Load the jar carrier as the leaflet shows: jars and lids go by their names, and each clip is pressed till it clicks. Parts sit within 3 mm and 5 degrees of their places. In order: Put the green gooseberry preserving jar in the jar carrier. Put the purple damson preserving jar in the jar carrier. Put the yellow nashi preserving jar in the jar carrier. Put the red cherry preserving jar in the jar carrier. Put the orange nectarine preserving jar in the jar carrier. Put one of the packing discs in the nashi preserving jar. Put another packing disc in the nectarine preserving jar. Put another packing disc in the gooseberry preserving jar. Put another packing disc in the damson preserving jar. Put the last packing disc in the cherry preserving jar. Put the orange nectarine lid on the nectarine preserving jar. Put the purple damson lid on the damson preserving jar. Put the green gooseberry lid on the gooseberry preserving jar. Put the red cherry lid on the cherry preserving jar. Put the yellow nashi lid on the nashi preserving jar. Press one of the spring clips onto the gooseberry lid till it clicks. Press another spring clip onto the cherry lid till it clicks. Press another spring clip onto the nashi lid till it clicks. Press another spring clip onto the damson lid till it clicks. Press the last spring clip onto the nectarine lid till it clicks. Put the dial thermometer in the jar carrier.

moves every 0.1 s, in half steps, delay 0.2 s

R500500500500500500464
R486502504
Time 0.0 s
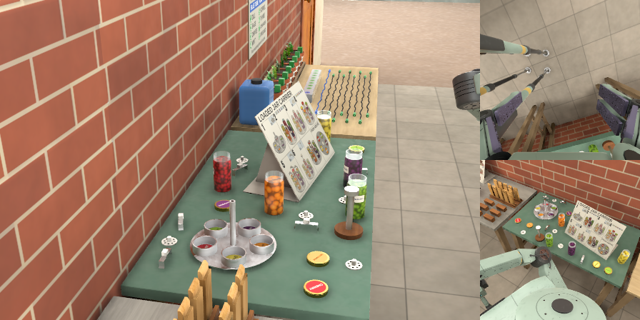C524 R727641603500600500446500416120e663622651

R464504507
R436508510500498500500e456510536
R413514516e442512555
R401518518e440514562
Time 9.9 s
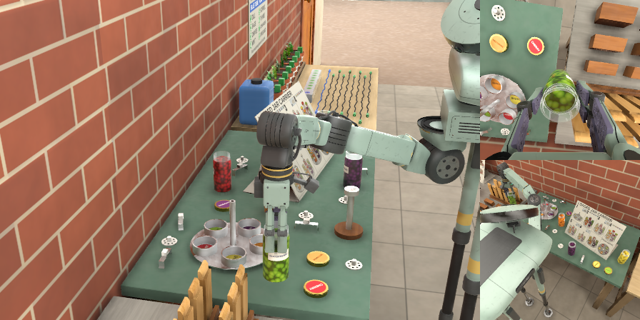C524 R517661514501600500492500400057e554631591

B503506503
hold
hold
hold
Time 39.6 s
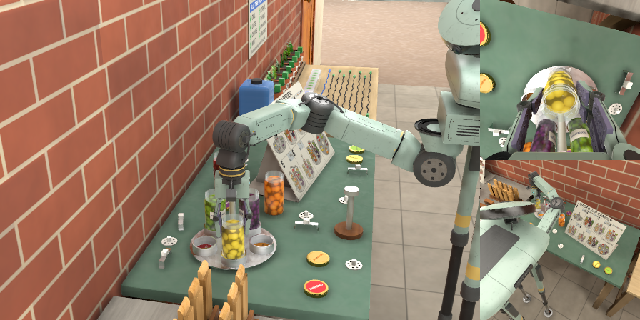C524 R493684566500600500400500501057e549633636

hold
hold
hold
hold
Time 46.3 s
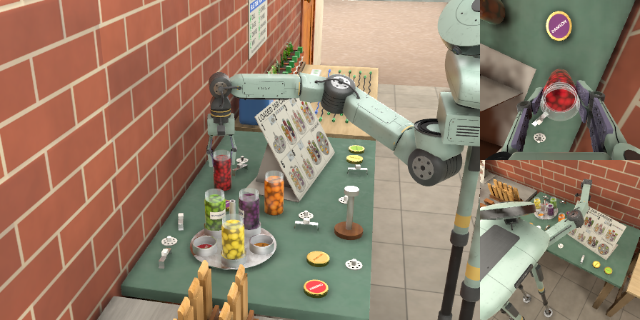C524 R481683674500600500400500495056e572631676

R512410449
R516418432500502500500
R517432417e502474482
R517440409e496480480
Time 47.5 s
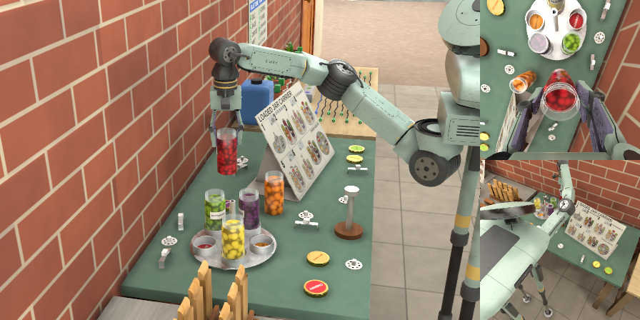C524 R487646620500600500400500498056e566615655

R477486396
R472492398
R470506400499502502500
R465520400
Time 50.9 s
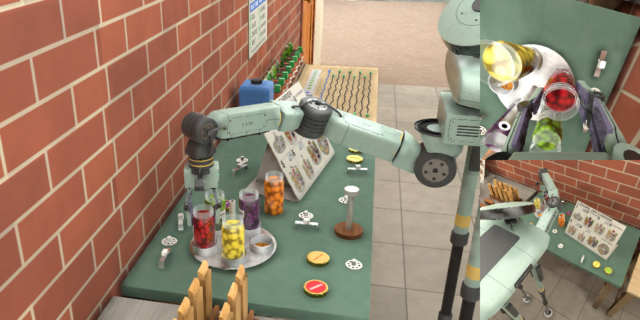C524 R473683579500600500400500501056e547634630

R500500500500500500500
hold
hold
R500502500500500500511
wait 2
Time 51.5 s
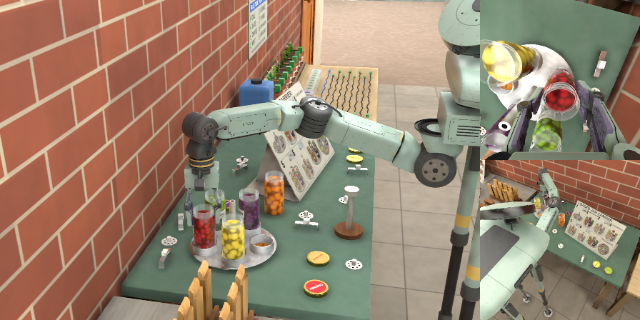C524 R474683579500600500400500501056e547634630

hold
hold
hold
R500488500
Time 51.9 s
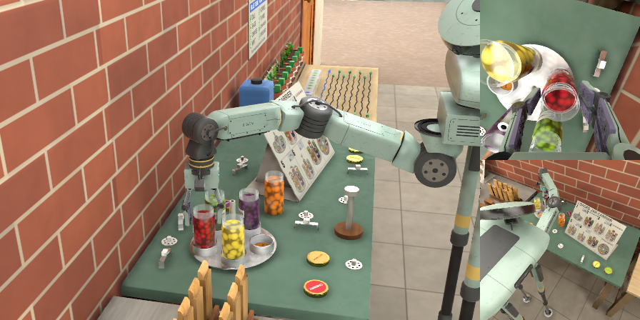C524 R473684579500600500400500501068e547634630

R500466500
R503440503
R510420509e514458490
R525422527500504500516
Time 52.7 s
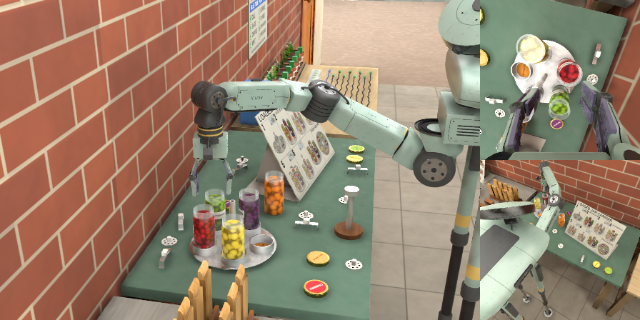C524 R481665587499600500400499504076e552623635

R569508584499508497500e552504605
R572512583499510497500e551518601
R572514583499510497500e553524593
R569516584501508498500
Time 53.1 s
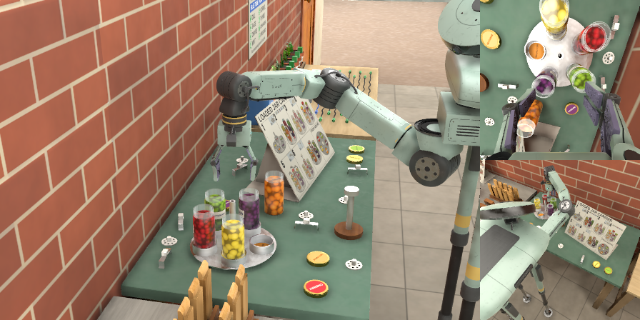C524 R497664606499600500401499511084e566622663

R567512583501508498500
R567510579501508498500
R565510578499508497500
R556510567499508497500
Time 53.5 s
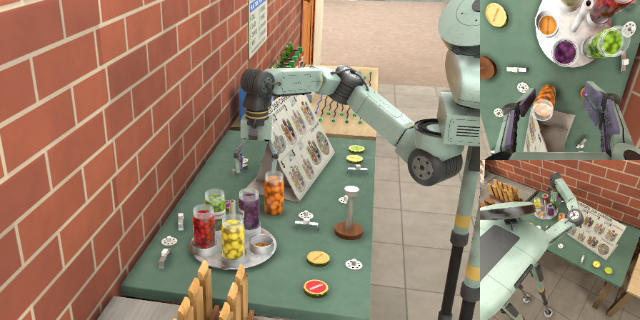C524 R510667621499600500401499516084e577624676

R543508550
R527504532501502498500
R513502517501502498500
hold
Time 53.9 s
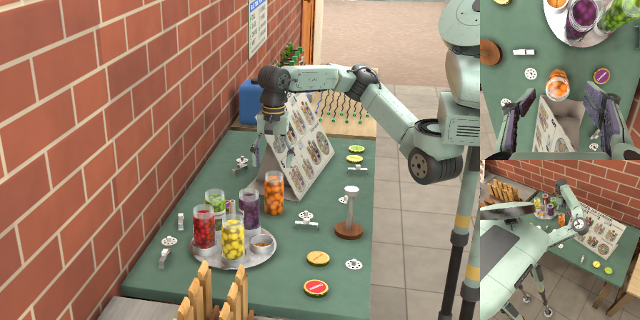C524 R521668635499600500402499521084e592626689

hold
R500500500
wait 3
R500518500
R500538500
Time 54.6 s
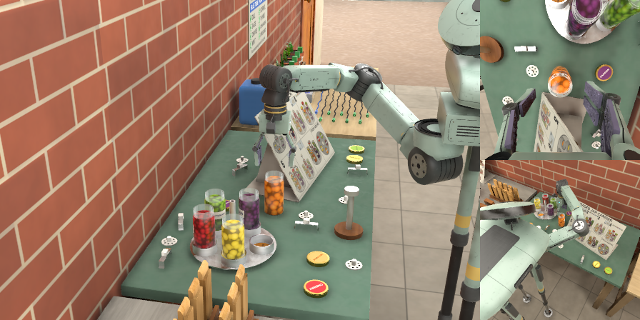C524 R522669635500600500402500521084e593626689

R501552503
R502554501500500500486
R500546500
R500542500
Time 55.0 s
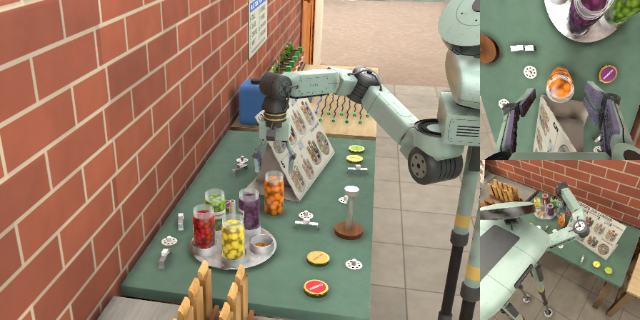C524 R522677636500600500402500521084e592630691

R500530500
R500520500
R500510500
hold
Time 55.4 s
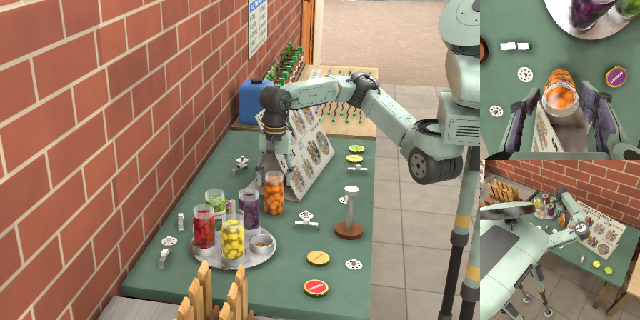C524 R522685635500600500402500521070e592633692

hold
R500500500500500500477
hold
hold
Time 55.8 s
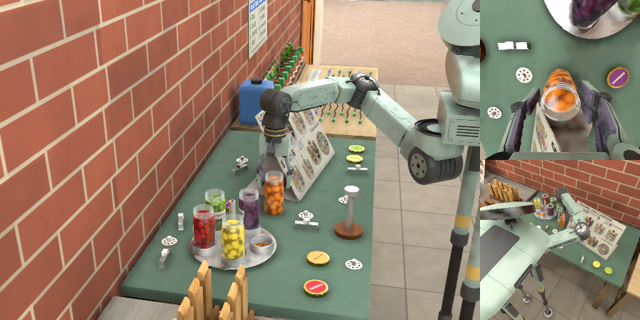C524 R522686635500600500402500521070e592634692

hold
hold
hold
hold
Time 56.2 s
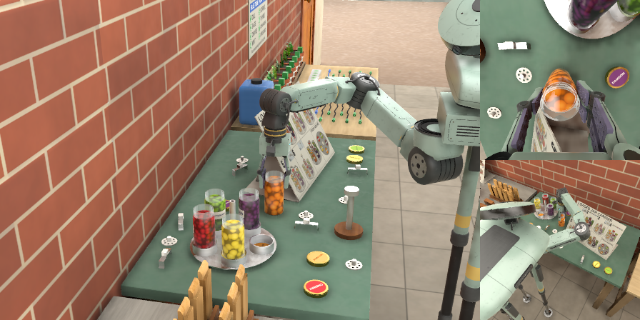C524 R522686636500600500402500521057e592634692

hold
R499476496
R502452488
R504436461
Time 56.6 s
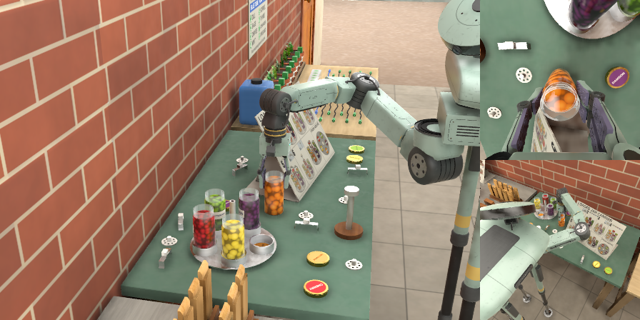C524 R522686636500600500402500521057e592634692

R507434433500502500500
R508442412
R509450402500504500500
R510464400e442492453
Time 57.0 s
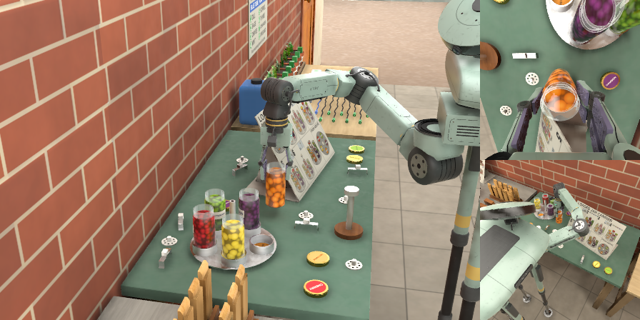C524 R523673625500600500402500522056e587625685

R505472394500502500500e433500446
R493488394500502500500
R479498396500504500500
R461510407
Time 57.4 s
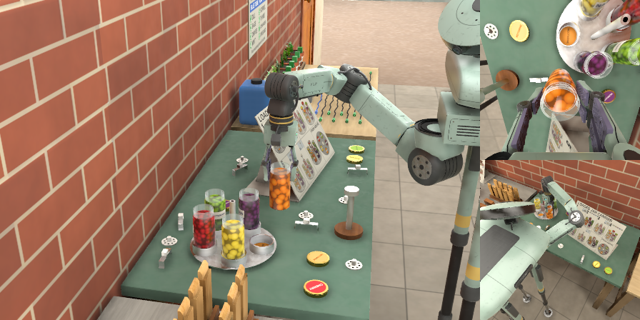C524 R524666603500600500403500524056e574622673

R448518422497502501500
R449520443
R461516466499502502500
R478508484
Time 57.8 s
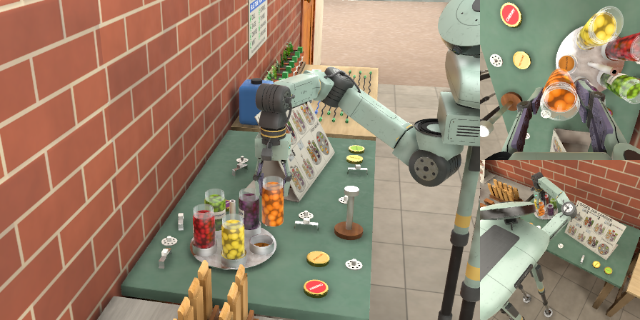C524 R517668586501600500403501526056e565622661

R489502494
hold
hold
hold
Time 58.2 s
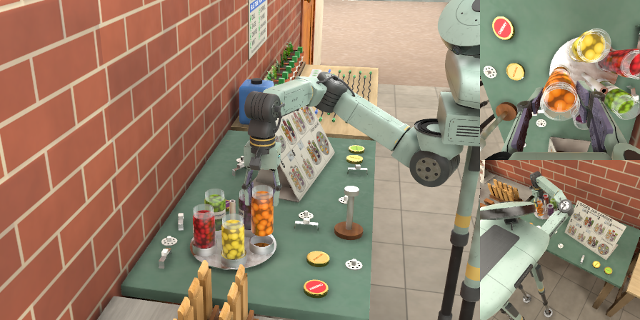C524 R512671581500600500404500526056e560623655

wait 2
R500510500
R500520500
R499528502
R500526500
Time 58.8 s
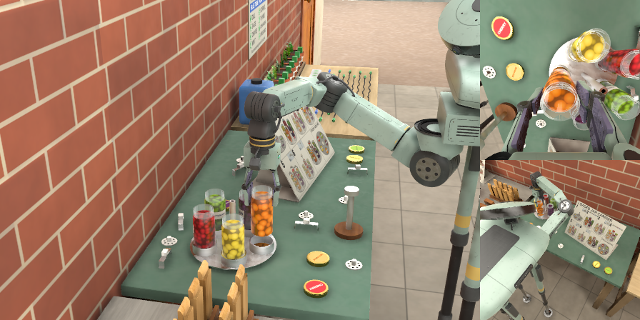C524 R512672581500600500404500526056e560625656

R500526500
R500524500
R502524501
R502520501
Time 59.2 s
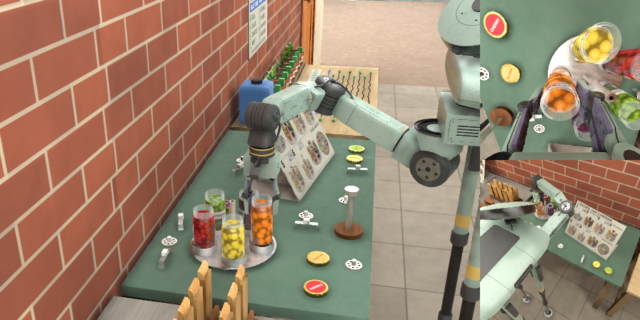C524 R511679581500600500404500526056e559627657

R500516500
R500512500
R500506500
hold
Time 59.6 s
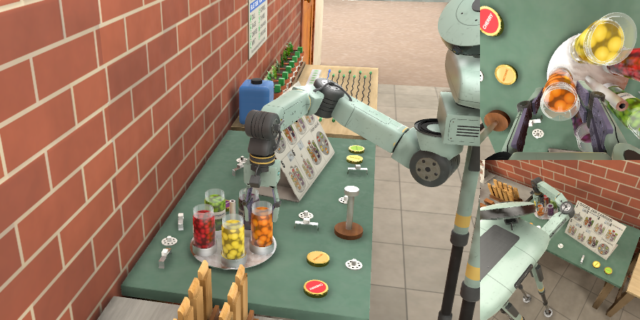C524 R511683581500600500404500526056e559629658

hold
hold
hold
R500502500500500500511
hold
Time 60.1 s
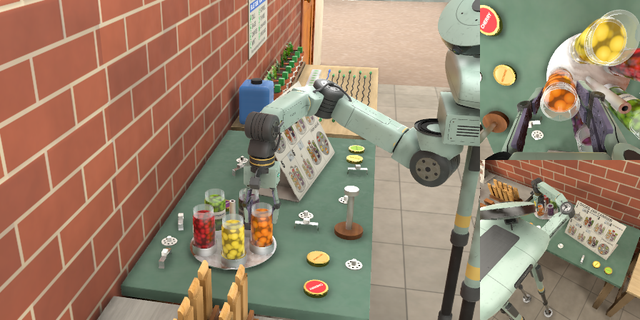C524 R511684581500600500404500526056e559629658

hold
hold
R500486500
R500464500
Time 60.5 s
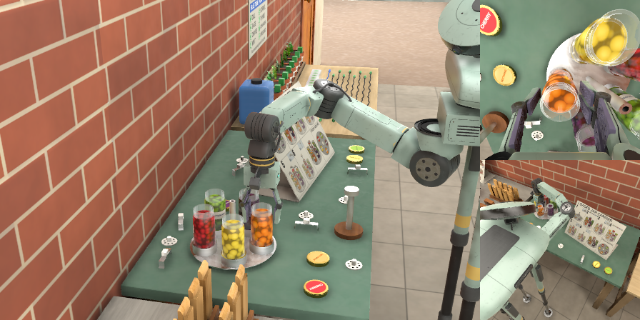C524 R511684581500600500404500526068e559629658

R508440496
R520420492e505478491
R545428483500498500482e501492496
R576458474e507492504
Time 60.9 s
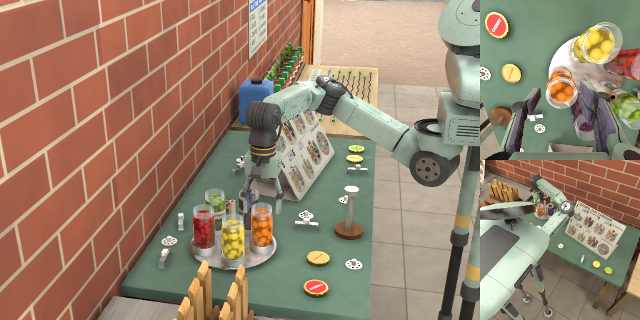C524 R513672580500600500404500526068e560625657

R599490469
R601516468501498498500
R600536470501496498500e502504507
R598550471e484534503
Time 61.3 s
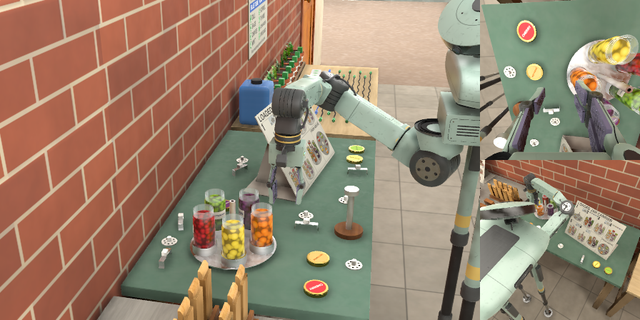C524 R529667575499600500403499525050e562623658

R593556474501498498500e479540499
R593562474
R591560473499498497500
R588558474498496499500
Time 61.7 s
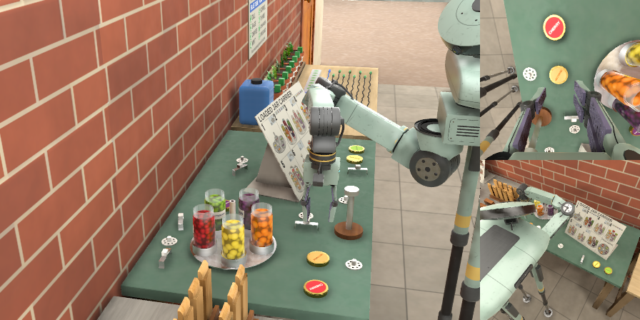C524 R552679568499600500403499523050e559628658

R575548478e482514479
R558536483501498498500e473532474
R537522489e476534484
R518512496e488520492
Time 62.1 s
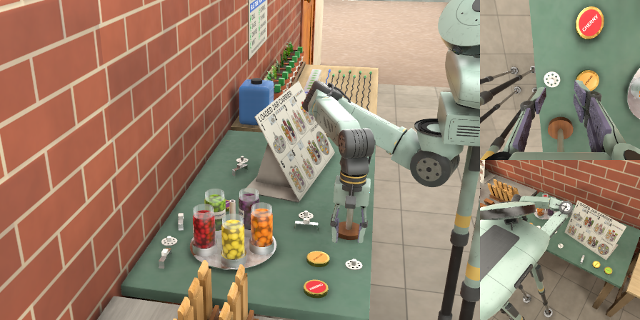C524 R567689564499600500402499522050e557629654

R507504498
hold
hold
hold
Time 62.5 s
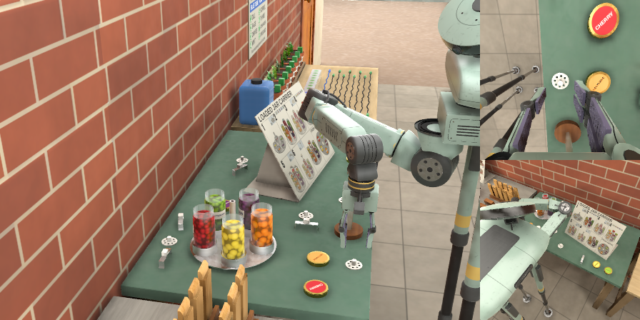C524 R571691563500600500402500521050e554634652

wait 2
R498520499500500500482
R498540499500500500472
R500548500
R500544500
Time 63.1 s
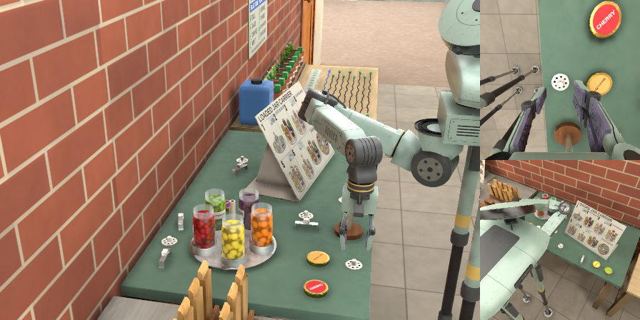C524 R571694563500600500402500521046e554634652

R500536500
R500524500
R500512500
hold
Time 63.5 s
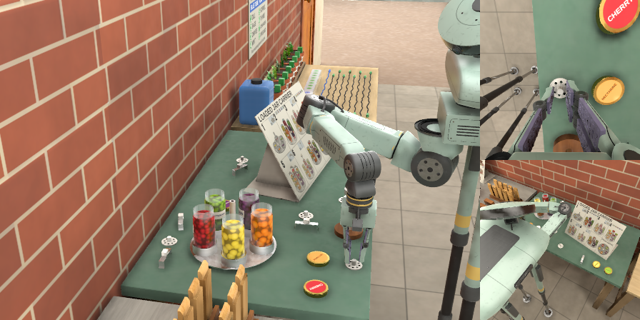C524 R571703563500600500402500521022e552639651

hold
R500500500498500499478
hold
hold
hold
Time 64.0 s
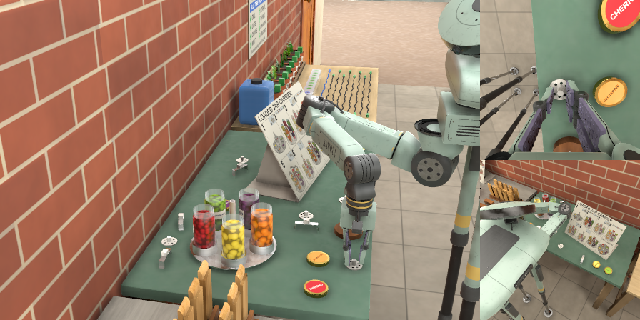C524 R570704563500600500402500521022e552639652

hold
hold
hold
hold
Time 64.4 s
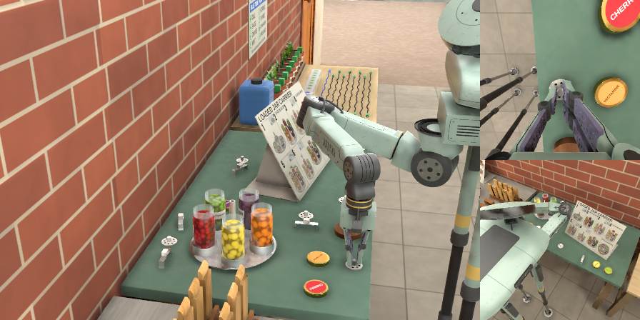C524 R570704563500600499402500521010e552639652

hold
hold
R496476501
R489452501
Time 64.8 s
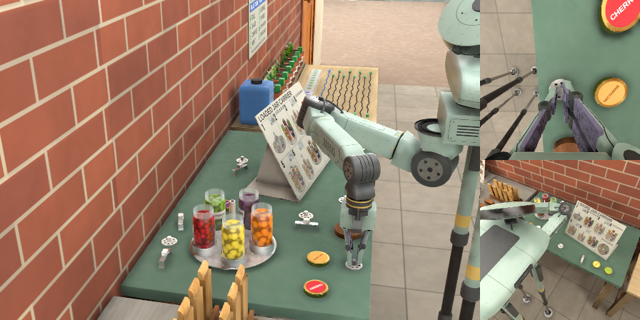C524 R570704563500600500402500521009e552639652

R465436499
R440434497
R419436497502502501500
R410442498
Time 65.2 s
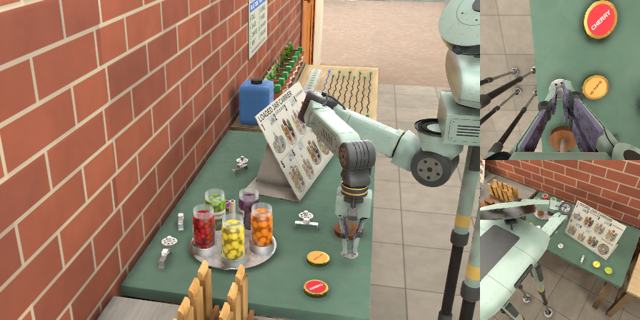C524 R565693563500600499402500521009e554636653

R404444498500502500500
R406450498499502502500
R403450500
R405452502501502503500e491494476
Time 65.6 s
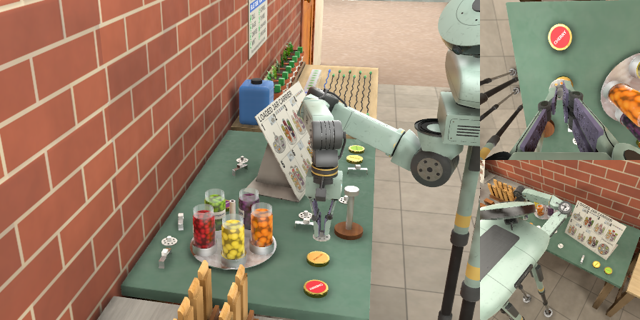C524 R543679562501600499403501523009e554632651

R404452504
R403454506499502502500
R400460509499504502500
R398466511
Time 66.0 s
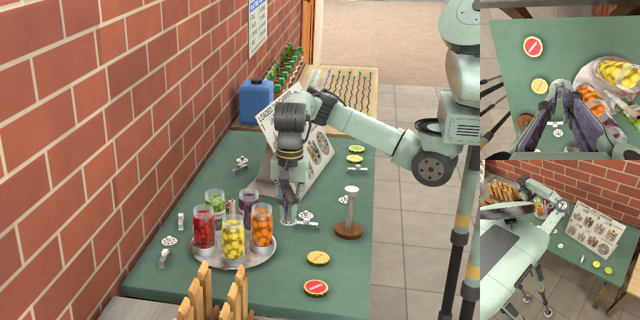C524 R522669563501600500403501524009e552631645

R396474510
R405484509501502503500
R424492509
R444496505
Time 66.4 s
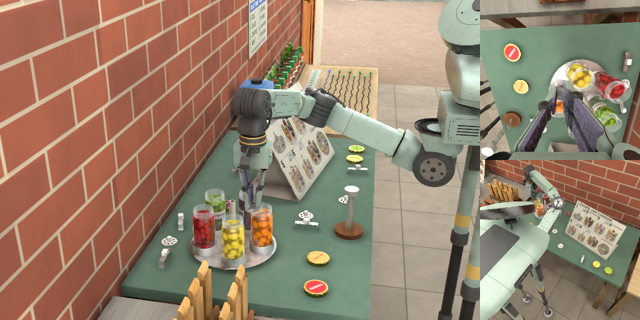C524 R504663565501600499403501526009e551629639

R466498501
R485500499
hold
hold
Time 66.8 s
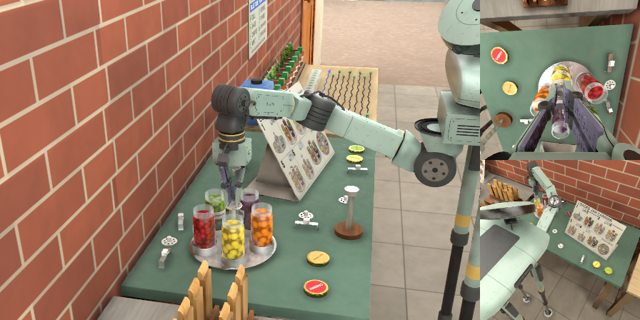C524 R493662566500600500404500526009e549629631

hold
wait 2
R499514497
R499526497
R499532497
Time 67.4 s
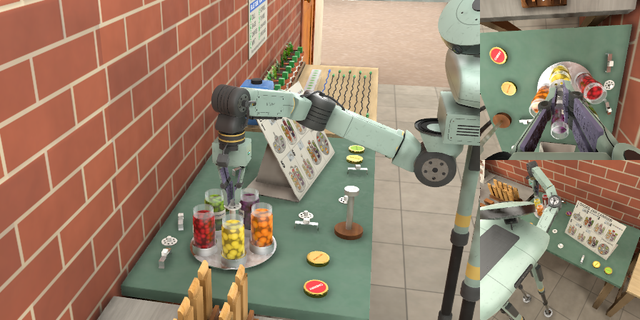C524 R493662566500600500404500526009e549630631

R500530500
R500528500
R500526500
R500524500
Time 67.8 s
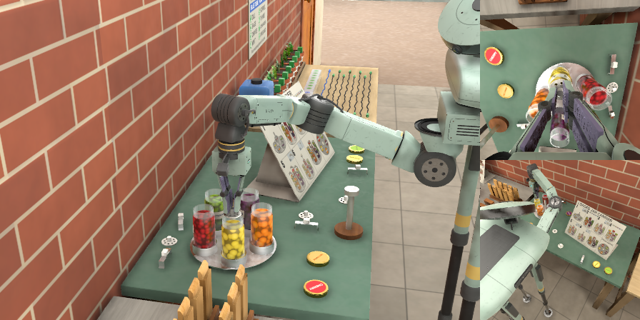C524 R493668566500600500403500526009e548632632

R500518500
R500510500
hold
hold
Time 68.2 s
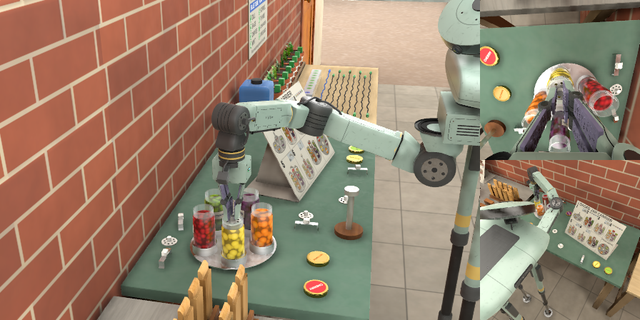C524 R493673566500600500404500526009e548634634

hold
R500498500500500500510
hold
R500500500
